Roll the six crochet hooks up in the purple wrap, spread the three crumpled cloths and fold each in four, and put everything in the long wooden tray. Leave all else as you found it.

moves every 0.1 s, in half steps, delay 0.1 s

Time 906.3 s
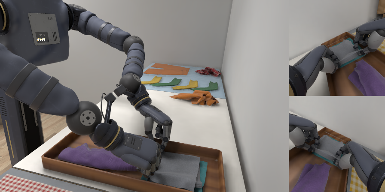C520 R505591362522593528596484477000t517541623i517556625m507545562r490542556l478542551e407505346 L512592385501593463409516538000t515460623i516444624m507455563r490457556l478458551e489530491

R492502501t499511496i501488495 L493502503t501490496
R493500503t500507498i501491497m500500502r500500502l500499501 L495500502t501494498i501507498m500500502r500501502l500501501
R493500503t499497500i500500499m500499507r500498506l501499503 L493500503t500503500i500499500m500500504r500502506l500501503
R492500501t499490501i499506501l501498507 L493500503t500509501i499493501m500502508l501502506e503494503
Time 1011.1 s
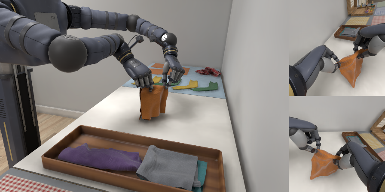C520 R507563451533593518560495420000t516540623i516557624m506545563r490543556l478542551e451521385 L525562463470593477447504585000t516459623i516444624m506455563r490457556l478458551e486505561

R504452479494488496500 L498454486495492498500
R505458476496486495500 L499458483494490496500
R505462472496486495500 L498462481494488496500
R507464466496486495500 L497464479494486496500
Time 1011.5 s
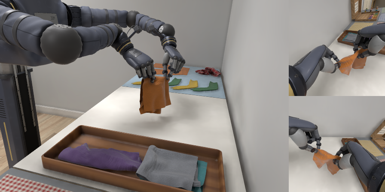C520 R508553445534592518567490426000t516540623i516557624m506545563r490543556l478542551e449515379 L525553459474592471441509580000t516459623i516443624m506455563r490457556l478458551e485500562

R508468464496484495500 L498468475493486494500
R507472462496484495500 L497472473493486494500
R504484474498488496500t501513495e480484469 L496484482497490497500
Re493488488 L499494494
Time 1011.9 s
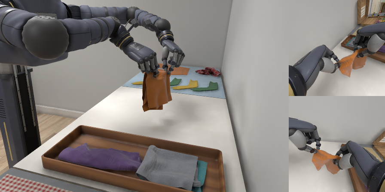C520 R509547438535592520574486435000t516540623i516557624m506545563r490543556l478542551e444511370 L524547453481592465433514573000t516459623i516443624m506455563r490457556l478458551e485495561

R501500502500500500500
hold
hold
R499500498
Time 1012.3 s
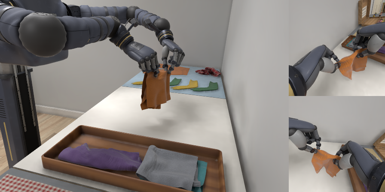C520 R509547438535592519574486434000t516540623i516557624m506545563r490543556l478542551e445510370 L525547454481592465433514573000t516459623i516443624m506455563r490457556l478458551e486495561

L499498498
R499500498 L497498499
hold
hold
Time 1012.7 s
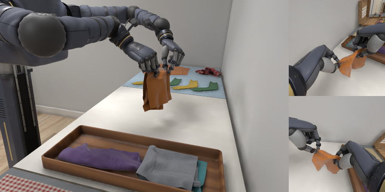C520 R509547438535592519574486434000t516540623i516557624m506545563r490543556l478542551e444510370 L524547453481592465433514573000t516459623i516443624m506455563r490457556l478458551e486495561

R497500499 L500500500
hold
hold
hold
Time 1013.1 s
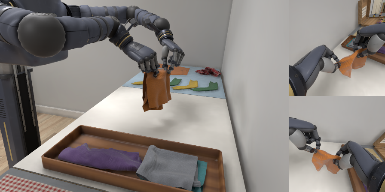C520 R509547438535592519574486434000t516540623i516557624m506545563r490543556l478542551e444510370 L524547453481592465433514573000t516459623i516443624m506455563r490457556l478458551e486495561

hold
R500500500
hold
hold
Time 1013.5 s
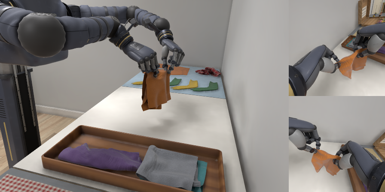C520 R509547438535592519574486434000t516540623i516557624m506545563r490543556l478542551e444510370 L524547453481592465433514573000t516459623i516443624m506455563r490457556l478458551e486495561

hold
hold
hold
hold
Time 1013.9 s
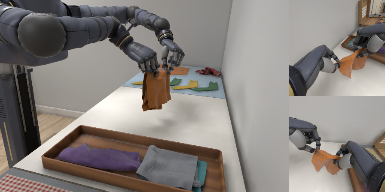C520 R509547438535592519574486434000t516540623i516557624m506545563r490543556l478542551e444510370 L524547453481592465433514573000t516459623i516443624m506455563r490457556l478458551e486495561

hold
B500500494
B500500479
L499500498 B500500462
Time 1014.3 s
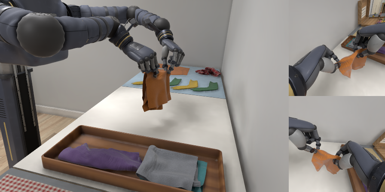C520 R507547433535592518571486431000t516540623i516557624m506545563r490543556l478542551e442510368 L523547448479592466436514576000t516459623i516443624m506455563r490457556l478458551e487495558

R499500494 L499500494 B500500452
B500500454
B500500466
B500500485
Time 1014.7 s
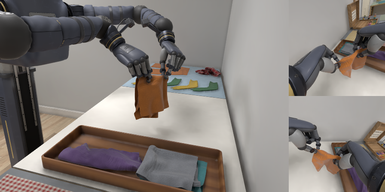C520 R501547416538592514563486423000t516540623i516557624m506545563r490543556l478542551e427510360 L518547429475592469446513583000t516459623i516443624m506455563r490457556l478458551e497495543

R501498508 L501500508
L501500506
hold
hold
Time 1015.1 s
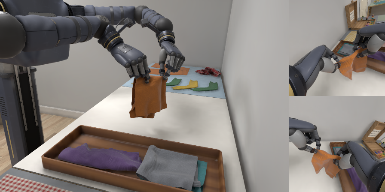C520 R501547418537592514563486423000t516540623i516557624m506545563r490543556l478542551e427510361 L519547431475592469446514583000t516459623i516443624m506455563r490457556l478458551e497495543

hold
hold
hold
hold
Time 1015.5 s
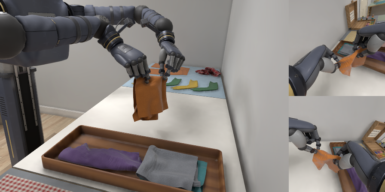C520 R501547418537592514563486423000t516540623i516557624m506545563r490543556l478542551e427510361 L519547431475592469446514583000t516459623i516443624m506455563r490457556l478458551e497495543

R502498495500498500500 L502498495
R516496471497492497500 L512496477497492497500
R531492445492484492500 L523492457490486493500
R536492432492480491500 L529490446490484491500
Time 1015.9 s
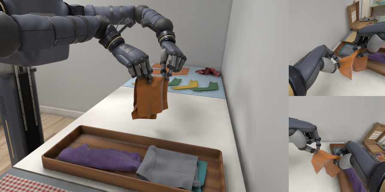C520 R505546412539591513567482428000t516540623i516557624m506545563r490543556l478542551e423510357 L521546426479591465442518579000t516459623i516443624m506455563r490457556l478458551e498495539

R537492431492480491500e460490468 L528492444490482491500
R538492437492480491500e460490469 L528494449490482491500
R537492440491480489500e465494476 L527494453490482491500
R536496443491480489500 L526496454490482491500
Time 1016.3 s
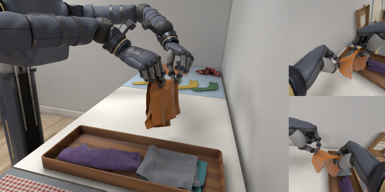C520 R513545398543589514576473441000t516540623i516557624m506545563r490543556l478542551e414508351 L528545414490589456433527570000t516459623i516443624m506455563r490457556l478458551e500495530

R536500443493482490500 L526500454492482491500t501487495
R536502443493482490500 L526502454491480489500
R536500443493482488500 L523502453493478488500
R537502445493482488500 L521502454493478488500
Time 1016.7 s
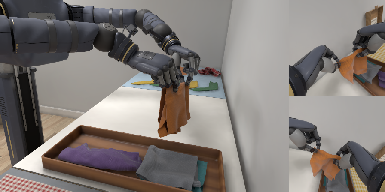C520 R522545385548587515581464454000t516540623i516557624m506545563r490543556l478542551e409509348 L534545403503587450426536557000t515459623i516443624m506455563r490457556l478458551e500503521

R535504445494482487500e491498495 L522504455493478488500e496534451
R535508450495482489500 L521506458493478488500
R536508452495482489500 L519506459494480487500
R536506458494484487500 L521510464494484487500
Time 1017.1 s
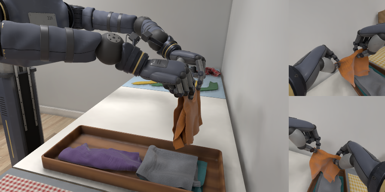C520 R530546374552583518583455467000t517540623i516557624m506545563r490543556l478542551e409509347 L539546394519583448422545543000t515459623i516443624m506455563r490457556l478458551e499510510

R535508465494488487500 L523510468495486489500
R534510472495490489500 L526510474495488489500
R533512475497490488500 L525510478495490489500
R533512477497492488500 L526514480495492489500
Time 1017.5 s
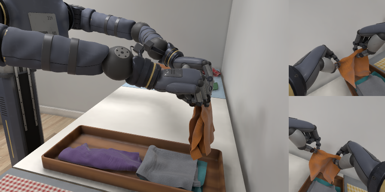C520 R539549366558579521581446477000t517540623i516557624m506545563r490543556l478542551e413510350 L546548387532579447423554534000t515459623i516443624m506455563r490457556l478458551e496516501

R532516479498492490500 L527516482495494489500
R532518484498494490500 L526518484495494489500
R531516486498496490500 L526518489496496491500e489514474
R518512492498498495500 L515510494498498495500
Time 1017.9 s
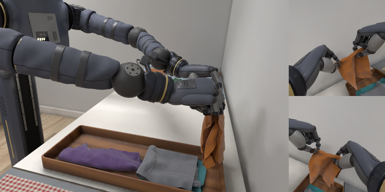C520 R546552363563575522578440481000t517540623i516557624m506545563r490543556l478542551e419513354 L552552384539575446426560529000t515458623i516443624m506455563r490457556l478458551e494521495

hold
hold
hold
L500500500
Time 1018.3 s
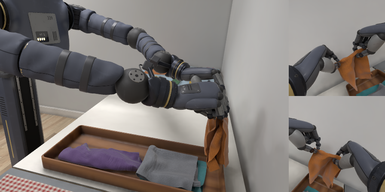C520 R546552363563575522578440481000t517540623i516557624m506545563r490543556l478542551e420514355 L552552384539575446426560529000t515458623i516443624m506455563r490457556l478458551e493521494

hold
R501498502
R501498502
hold
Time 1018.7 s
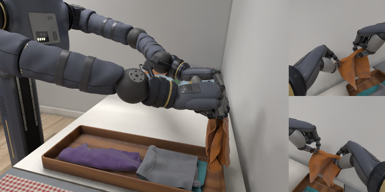C520 R546552363563575522578440481000t517540623i516557624m506545563r490543556l478542551e420514355 L552552384539575446426560529000t515458623i516443624m506455563r490457556l478458551e493521494

hold
hold
hold
R500498500
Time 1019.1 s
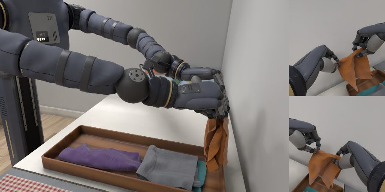C520 R546552363563575522578440481000t517540623i516557624m506545563r490543556l478542551e420514355 L552552384539575446426560529000t515458623i516443624m506455563r490457556l478458551e493521494

hold
hold
hold
hold
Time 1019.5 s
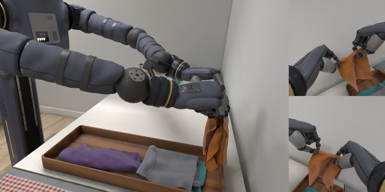C520 R546552363563575522578440481000t517540623i516557624m506545563r490543556l478542551e420513355 L552552384539575446426560529000t515458623i516443624m506455563r490457556l478458551e493521494

hold
hold
hold
R500500500
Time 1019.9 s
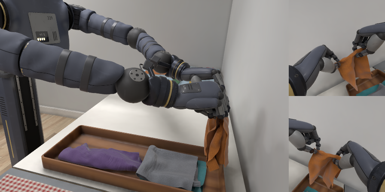C520 R546552363563575522578440481000t517540623i516557624m506545563r490543556l478542551e420513355 L552552384539575446426560529000t515458623i516443624m506455563r490457556l478458551e493521494

hold
hold
hold
hold
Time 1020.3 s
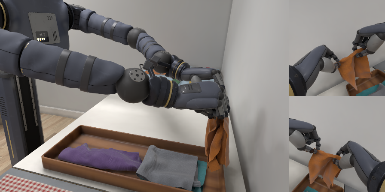C520 R546552363563575522578440481000t517540623i516557624m506545563r490543556l478542551e420513355 L552552384539575446426560529000t515458623i516443624m506455563r490457556l478458551e493521494

hold
hold
hold
hold
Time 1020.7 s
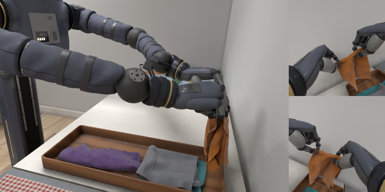C520 R546552363563575522578440481000t517540623i516557624m506545563r490543556l478542551e420513355 L552552384539575446426560529000t515458623i516443624m506455563r490457556l478458551e493521494

hold
R503508501 L503508501
R504518500 L504516500
R504520500 L504520500
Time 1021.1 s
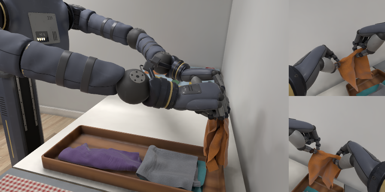C520 R547554363563575521578440481000t517541623i516557624m506545563r490543556l478542551e421515356 L552554384539575446426560529000t515458623i516443624m506455563r490457556l478458551e493522494

R503516501 L504518500
R500516500 L502516499
R500514500 L500514500
R499512494 L498512495
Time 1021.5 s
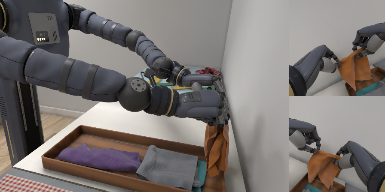C520 R547558363563575522578440481000t517541623i516557624m506545563r490543556l478542551e421517357 L553558384539575446426560529000t515458623i516443624m506455563r490457556l478458551e492524493

R497512488 L495510489
R493510484 L493508484
R491508480 L493508479
R491506480 L491508480
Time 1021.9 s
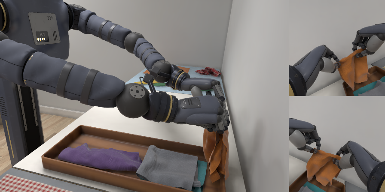C520 R546560359563575522578440481000t517541623i516557624m506545563r490543556l478542551e421518357 L552560380539575446426560529000t515458623i516443624m506455563r490457556l478458551e490526489

R492506482 L491506484
R492504486 L493504488
R491504489501500502500 L493504488501500502500
R491504489 L491504489
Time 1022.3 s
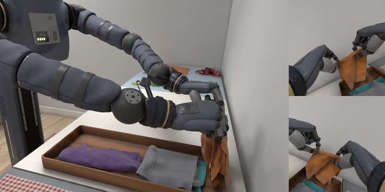C520 R544561356562575522578441481000t517540623i516557624m506545563r490543556l478542551e420517356 L550561377539575446425559529000t515458623i516443624m506455563r490457556l478458551e488527485

R492502491501498502500 L491502489501500502500
hold
R499498498
L501498502
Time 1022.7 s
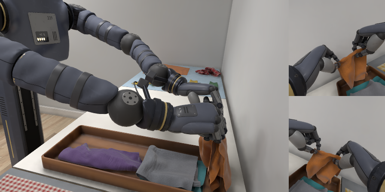C520 R543561355562575523579441481000t517540623i516557624m506545563r490543556l478542551e420516356 L549562376538576447425559530000t515458623i516443624m506455563r490457556l478458551e487527484

hold
hold
hold
hold
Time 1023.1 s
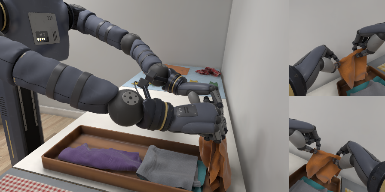C520 R543562355562575523579441481000t517540623i516557624m506545563r490543556l478542551e420516356 L549562375538576447425559530000t515458623i516443624m506455563r490457556l478458551e487527484

hold
hold
hold
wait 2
R499488503497498503500 L498488501499502498500
